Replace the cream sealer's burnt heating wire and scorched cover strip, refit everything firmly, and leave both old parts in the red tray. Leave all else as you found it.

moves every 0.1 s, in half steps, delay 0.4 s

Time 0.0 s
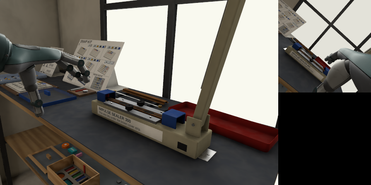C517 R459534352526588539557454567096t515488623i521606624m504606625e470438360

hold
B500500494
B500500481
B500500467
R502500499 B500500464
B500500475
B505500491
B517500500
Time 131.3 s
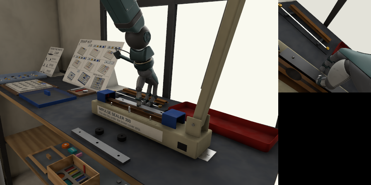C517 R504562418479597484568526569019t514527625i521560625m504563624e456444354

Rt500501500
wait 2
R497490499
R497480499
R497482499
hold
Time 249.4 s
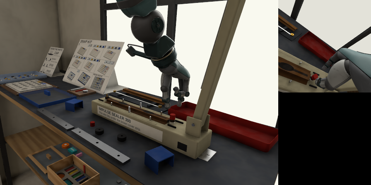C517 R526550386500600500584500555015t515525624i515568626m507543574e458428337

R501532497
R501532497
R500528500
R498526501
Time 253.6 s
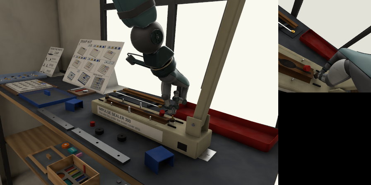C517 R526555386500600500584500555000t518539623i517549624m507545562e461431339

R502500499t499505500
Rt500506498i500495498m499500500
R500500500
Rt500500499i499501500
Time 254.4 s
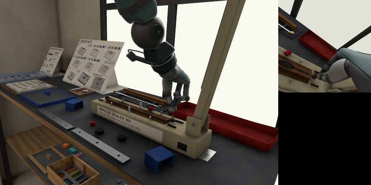C517 R526553386500600500584500554000t515538625i517549625m506543574e460430338

R498500501
hold
hold
hold
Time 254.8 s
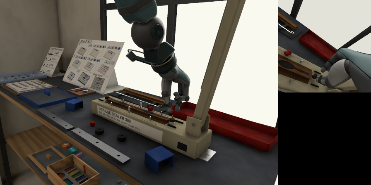C517 R526553386500600500584500554008t515530625i515563626m506543575e460430338

R491498513503502501500
R484498527507504503500
R475498542510508505500
R468498554514510507500
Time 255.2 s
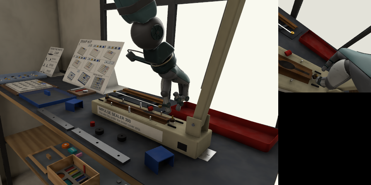C517 R526553386500600500584500554011t515528624i515565625m506543575e460430338

R461498561517510508500
R458498565517510508500
R460500564518510510500
R463502557515510509500
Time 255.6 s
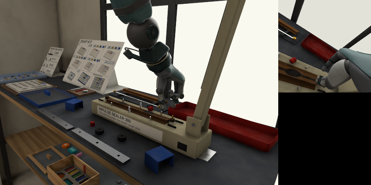C517 R522553393497600506586499551011t515528624i515565625m506543575e459430340

R476514537509506506500
R489522516504502502500
R497516507
hold
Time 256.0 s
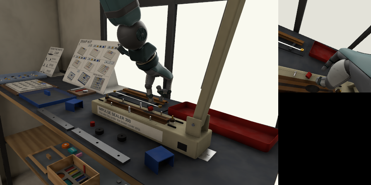C517 R514553406492598519590499545011t515528624i515565625m506543575e456431345

hold
hold
R499512498
R499524498
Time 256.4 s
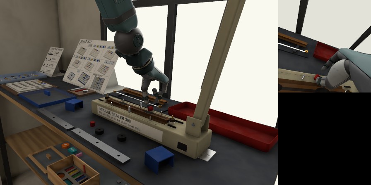C517 R512556409490597522590500543011t515528624i515565625m506543575e456433348

R500526500
R500520500
R500516500
R500514500
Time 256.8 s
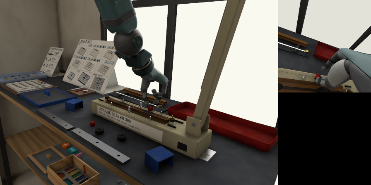C517 R512558409490597522590500543011t515528624i515565625m506543575e457434349

hold
hold
hold
Rt499504500i500496500
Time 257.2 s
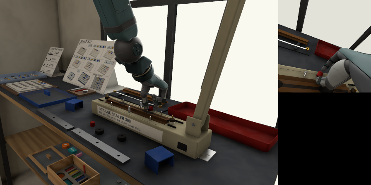C517 R512562410490597522590500543010t516529624i515565625m506543575e459436351

hold
Rt499504500
Rt500504500i501496500
Rt500504500i501496500
Rt500500499i499500500
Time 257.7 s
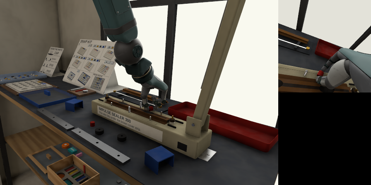C517 R512562409490597522590500543007t516531624i515563625m506543575e459437351

Rt500504499i500497499m500500498
Rt500506498i500494498m500500497
hold
Rt500506498i501494498m500500497
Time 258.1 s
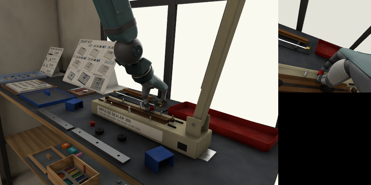C517 R512562409490597522590500543003t515534625i516561626m506543575e459437351

Rt500504499i500496499m500500497
Rt500503499i500497499m500500497
Rm500500497
hold
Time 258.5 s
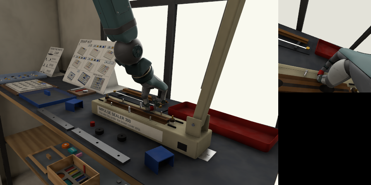C517 R512562409490597522590500543002t515534624i516560625m506543572e459437351

R499490498
R499482498
R500476500
R498476501
R498476501
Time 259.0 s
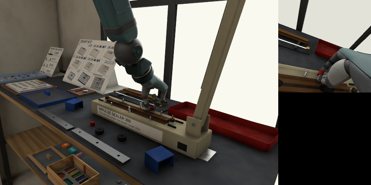C517 R512562409490597522590500543003t515534624i516560625m506544568e459437351

R500478500
hold
R500494500
hold
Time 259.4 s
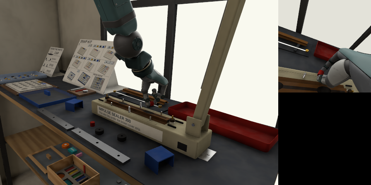C517 R511557409490597522590500543003t515534624i516560625m506544568e457434349

R500500500
R498500501
R490490499503502501500
R476480499506502501500
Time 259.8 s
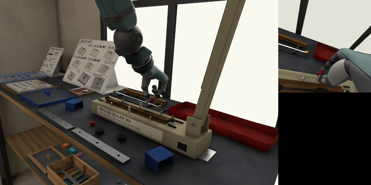C517 R512555409490597522590500543003t515534624i516560625m506544568e456432348

R448484500513504501500
R423494502518506503500
R410502501522506505500
R406504501523506506500
R403504501523504509500
